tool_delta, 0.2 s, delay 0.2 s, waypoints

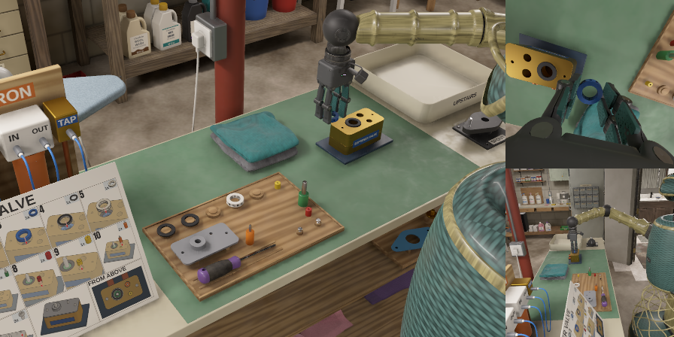R 225 886 1433, 0 100 0, -79 0 -61, 40. Base. Camera 1043, 2 60 80, 100 -3 0

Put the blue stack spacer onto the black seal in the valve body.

R495408530500500500495 B500500500
